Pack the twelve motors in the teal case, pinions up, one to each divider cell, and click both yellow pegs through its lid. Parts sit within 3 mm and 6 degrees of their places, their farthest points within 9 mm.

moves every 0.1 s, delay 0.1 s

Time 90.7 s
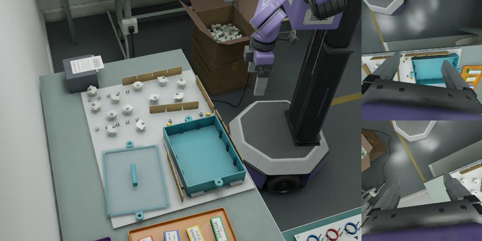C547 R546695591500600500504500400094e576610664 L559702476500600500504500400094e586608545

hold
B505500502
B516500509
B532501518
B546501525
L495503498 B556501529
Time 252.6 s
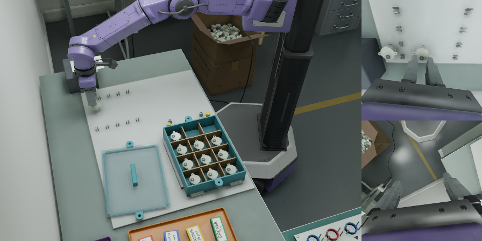C547 R513695620500600500494500400094e552612689 L428747500500600500515500401022e503660519

L500506500
L500512500
L500514500
L500512500
hold
hold
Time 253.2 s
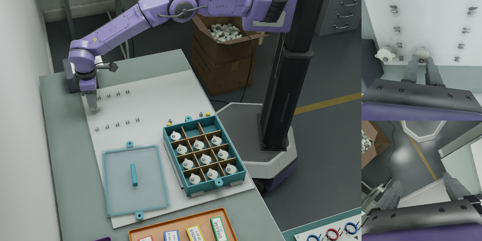C547 R513695620500600500494500400094e552612689 L428750500500600500515500401022e503663519

hold
L501500500500500500478
hold
hold
L500500500
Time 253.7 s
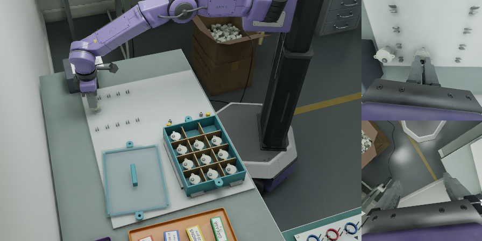C547 R513695620500600500494500400094e552612689 L428751500500600500515500401010e503663519

L500498500
L500489500
L501478500
L508464497500499500500
L518455494500498500500
L535459487500497500500
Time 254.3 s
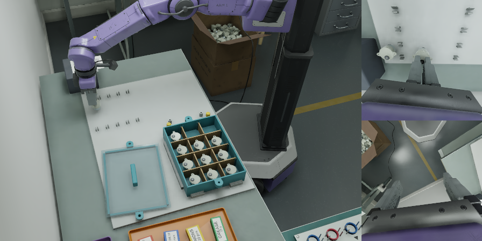C547 R513695620500600500494500400094e552612689 L429744500500600500515500401010e505655519

L551470482500497499500
L562483477500497499500
L567492476500497499500
L569497475500497499500
L570500475500497499500
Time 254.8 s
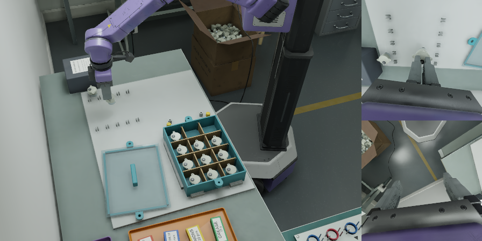C547 R513695620500600500494500400094e552612689 L448735492499600500519500402010e516632515

L571500475500497499500
L571500474500497499500
L571500474500496499500
L570501475
L569501475500496500500
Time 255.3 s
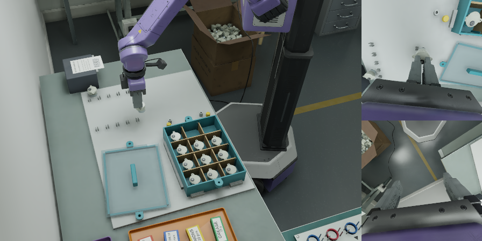C547 R513695620500600500494500400094e552612689 L474735482500600500523500403010e529620509

L569500475
L569500475500496499500
L569501475500497499500
L564507477500497499500
L556514480500497499500
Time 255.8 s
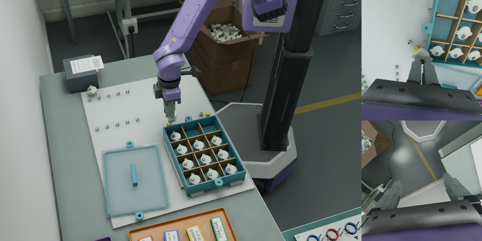C547 R513695620500600500494500400094e552612689 L500735472500600500527500404010e543614503

L539521486500497499500
L522524492500497499500
L509519497
L503511499500498500500
hold
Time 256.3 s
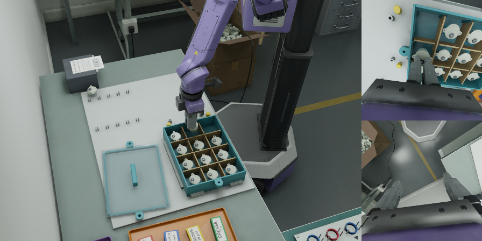C547 R513695620500600500494500400094e552612689 L512742468501600500531500405010e544616499

hold
hold
L500500500
L500501500
L500507500
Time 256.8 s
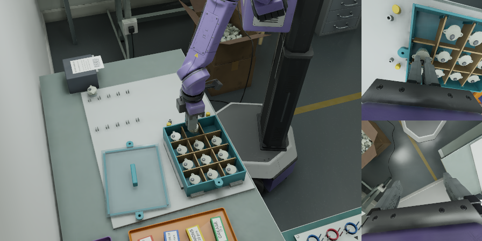C547 R513695620500600500494500400094e552612689 L512743468500600500532500405010e544616498

L500514500
L500518500
L499518500
L500514500
L500509500
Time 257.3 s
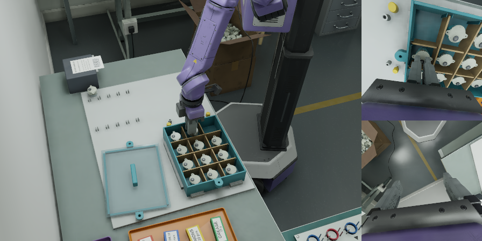C547 R513695620500600500494500400094e552612689 L512748468500600500532500405010e541620496

L500505500499501500500
L500503500499501500512
hold
L500500500500500500500
hold
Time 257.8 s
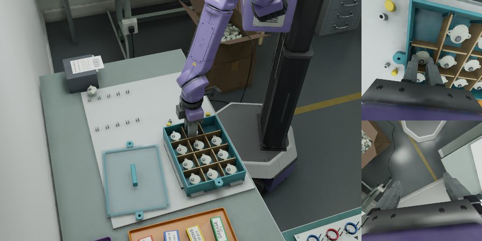C547 R513695620500600500494500400094e552612689 L512750468500600500531500405022e540621495

hold
L500495500
L500489500
L500482500
L498477502
L484476510
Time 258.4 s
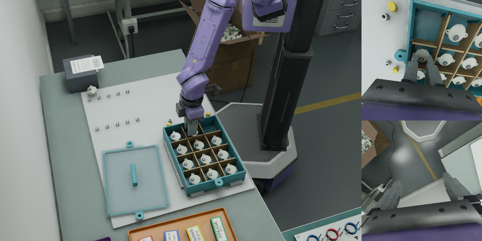C547 R513695620500600500494500400094e552612689 L512746468500600500531500405022e542618497

L468478519500499500500
L451485528
L441493533
L436499537500499500500
L434502538
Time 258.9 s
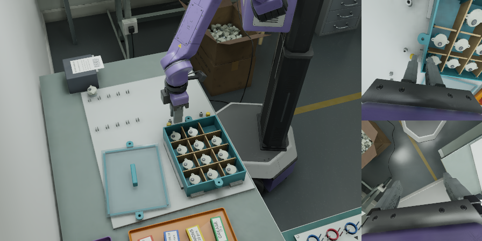C547 R513695620500600500494500400094e552612689 L495740477500600499532499405022e535617506

L433503539
L433503539
L433503539501499501500
L433503539
L433503539
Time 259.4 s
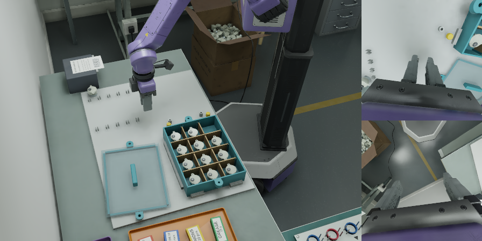C547 R513695620500600500494500400094e552612689 L470741491500600500533499406022e522625515

L433503539500499501500
L433503539
L433503539500499500500
L433504539500499500500
L433504538
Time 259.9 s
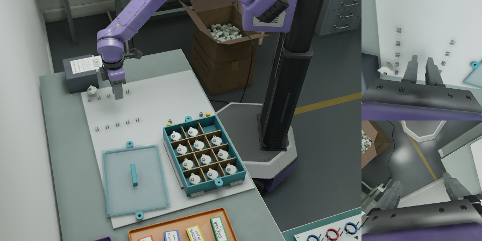C547 R513695620500600500494500400094e552612689 L443743508501600499534499406022e510638524

L434503537500499501500
L438504535500499501500
L453508528
L469512518500499501500
L484511508
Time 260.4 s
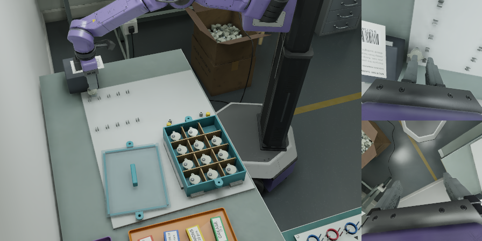C547 R513695620500600500494500400094e552612689 L424745519501600500535499406022e502661529

hold
hold
hold
hold
hold
L500507500
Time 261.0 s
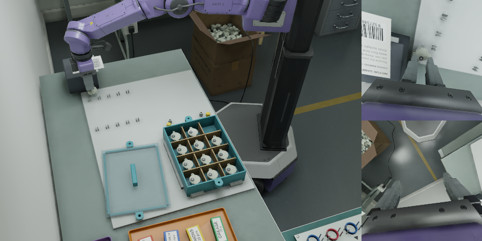C547 R513695620500600500494500400094e552612689 L422747519500600500536500407022e501665529

L500512501
L500514501
L499511501
hold
hold
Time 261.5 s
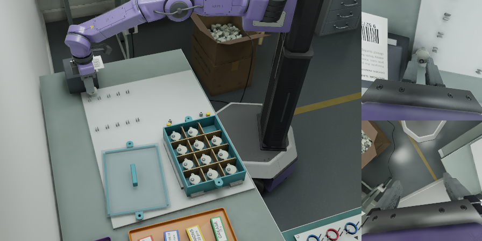C547 R513695620500600500494500400094e552612689 L422751520500600500536499407022e501669529

hold
L501500500500500500478
hold
hold
L500500500
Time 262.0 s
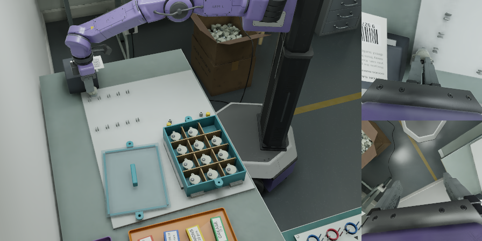C547 R513695620500600500494500400094e552612689 L422751520500600500536500407010e501669529

L500499500
L500493500
L500485500
L500474500
L500465500
L500458500
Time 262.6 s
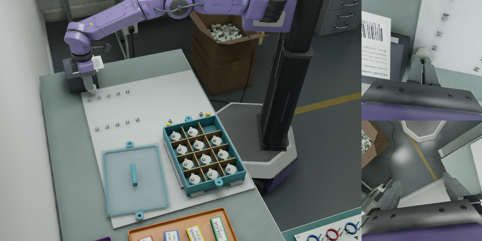C547 R513695620500600500494500400094e552612689 L422745520500600500536500407010e501664529

L503455499
L517460492
L535469484e520434499
L553481477e527428496
L565491472e532432494
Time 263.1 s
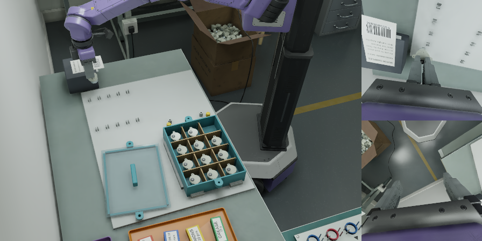C547 R513695620500600500494500400094e551612689 L429731516500600499536500407010e506645529

L571498469501501500500e534441490
L573502468e535449487
L574503468e535456485
L574504468500501499500e534462483
L574504469
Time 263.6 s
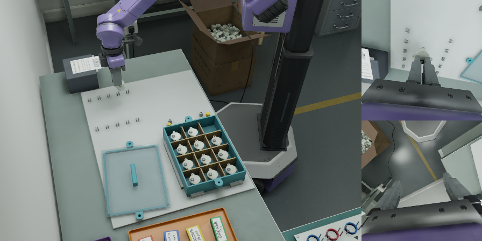C547 R513695620500600500494500400094e552612689 L456731504499600500535501406010e519624524

L573504469
L573504469500501499500
L573504469
L573504469
L573504469500501499500
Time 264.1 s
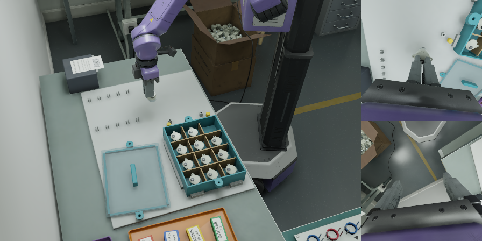C547 R513695620500600500494500400094e551612689 L483732492499600500534500406010e533614516

L572504469
L572504469
L572504469
L572505469500501499500e534492484
L568510470e523496487
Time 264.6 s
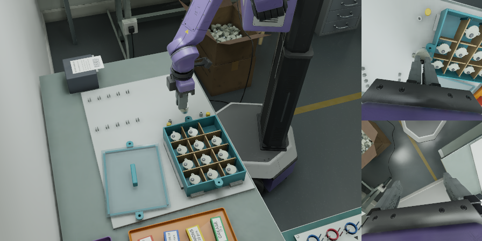C547 R513695620500600500494500400094e551612689 L510734480499600500533501406010e547609509

L561515473e514501487
L543522480e502507484
L525525488499501499500e494511483
L511521494e491510487
Le494507492
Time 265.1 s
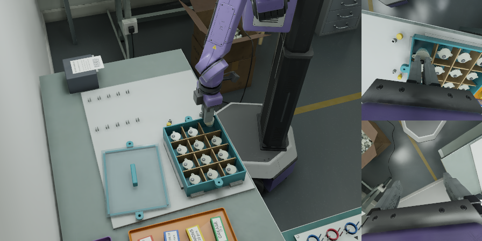C547 R513695620500600500494500400094e552612689 L526741473500600500532500405010e549612502

hold
hold
hold
hold
L500508500
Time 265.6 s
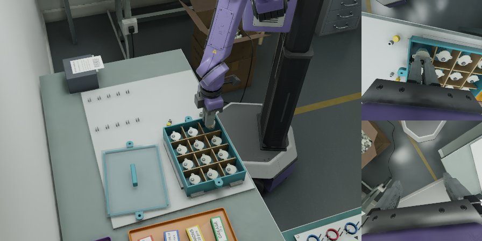C547 R513695620500600500494500400094e552612689 L526743472500600500531500405010e549612502

L499515500
L500519500
L500518500500500501500
L500513500
L500509500
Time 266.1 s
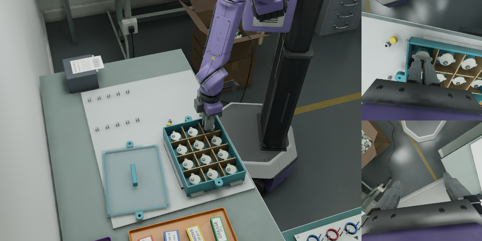C547 R513695620500600500494500400094e552612689 L526748472500600500531500405010e546616498

hold
L500503501500500500512
hold
hold
L500500500
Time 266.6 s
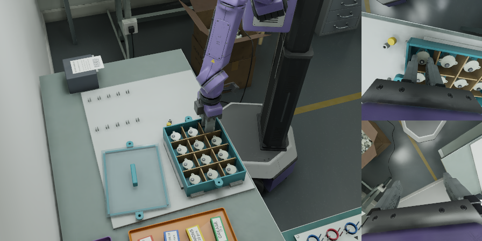C547 R513695620500600500494500400094e552612689 L526750472500600500531500405022e545617497

L500499500
L500494500
L500489500
L500482500
L499477499500498500500
L490476492500492500500
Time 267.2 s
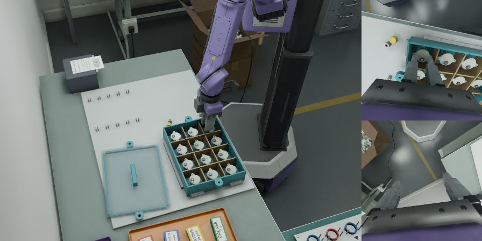C547 R513695620500600500494500400094e552612689 L526746472500600500532500405022e548614499

L480478483500484500500
L469485475500478500500
L463492471500475500500
L460497469500473500500
L459500468500473500505
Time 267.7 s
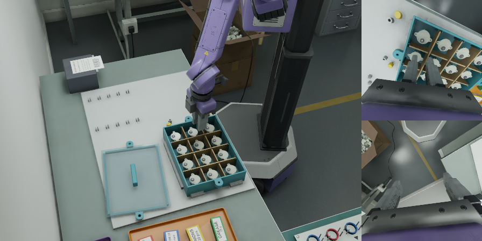C547 R513695620500600500494500400094e552612689 L516740464500600500555500416022e543615502

L459501468500473500500
L459501467500473500500
L459501468500473501500
L459502467499473501500
L459502468499473501500
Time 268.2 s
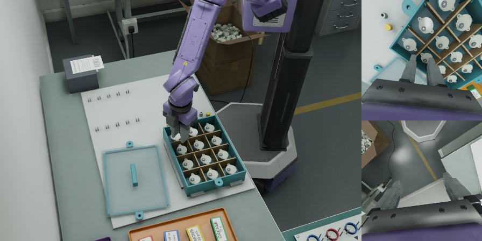C547 R513695620500600500494500400094e552612689 L500740452500600500581500441027e532624500

L460502467499473500500
L460501468500473500500
L459501467500473500500
L459502467500472501500
L459503467499473501500
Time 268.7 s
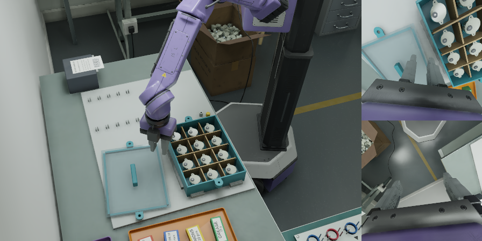C547 R513695620500600500494500400094e552612689 L484741440501600500596499473027e523638496

L460505468499473501500
L461507469499473501500
L468512474500473501500
L476516480500474500500
L486514487500480500500
